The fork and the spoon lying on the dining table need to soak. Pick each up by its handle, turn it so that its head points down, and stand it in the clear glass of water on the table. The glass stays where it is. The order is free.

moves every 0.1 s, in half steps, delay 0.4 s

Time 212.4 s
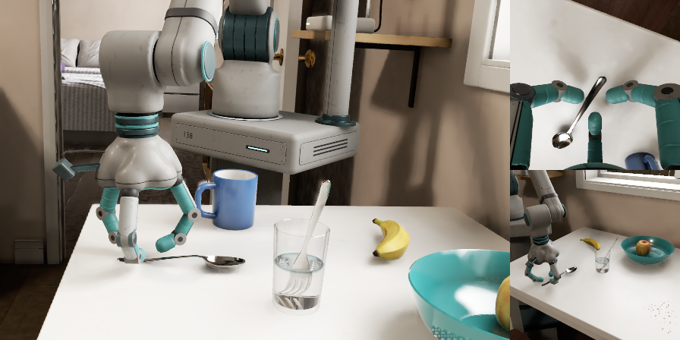C513 R464580449506600500506500600037t500472660i524514661m476514661e488433517

Rt500505500i497498500m504498500
hold
Rt500505500i497497500m504498500
Rt500504500i497498501m504497500
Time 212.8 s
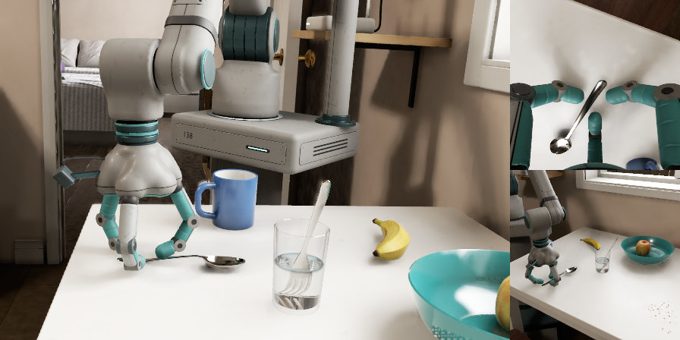C513 R464582449506600499506500600037t500472660i524514660m476514661e487433516

Rt500504500i497498501m504497500
Rt500504500i497498501m504497500
Rt500504501i497498501m504498500
Rt500504501i496498501m505498500
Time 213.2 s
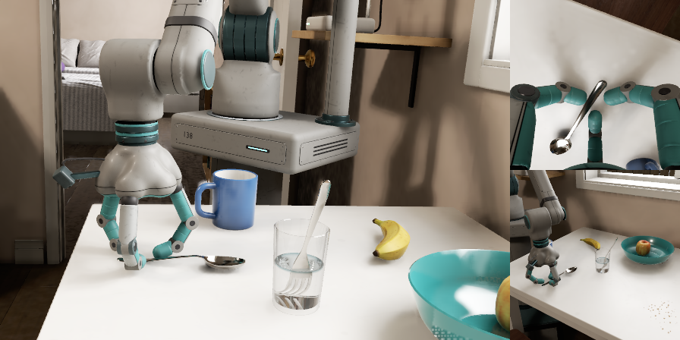C513 R464582449506600499506500600028t500477660i521512660m479512661e487434516

Rt500501500i496498501m505498500
Rt500499499i496497500m505497500
Ri496497500m504497500
Rt500499500i496497500m504497500
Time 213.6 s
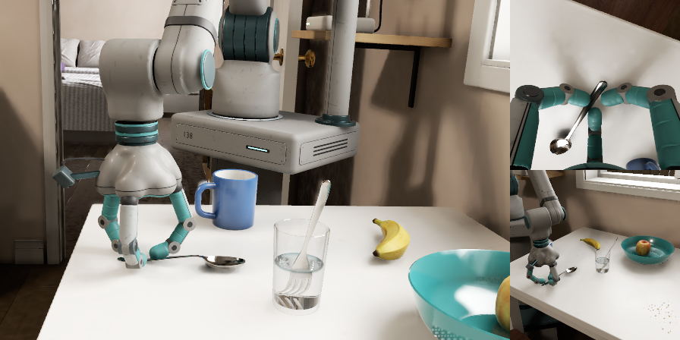C513 R464582449506600499506500600018t500482661i517510660m484509661e487433516

Ri496498500m505496499
Ri496498500m505496499
Ri496497500
Ri496497500
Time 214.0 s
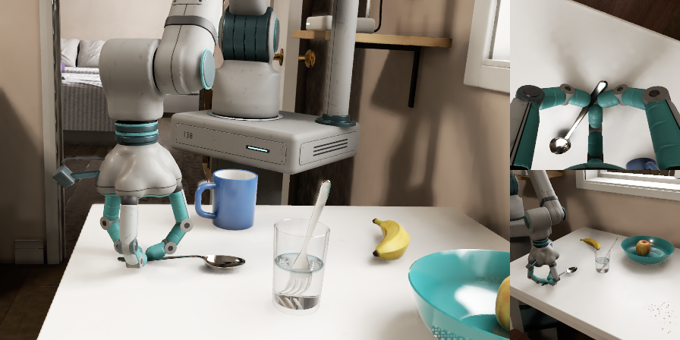C513 R464582449506600499506500600011t500481661i512507661m489507662e487433516

Rt500504497i496498496m505496495
hold
Rt500505498i496498496m506496495
hold
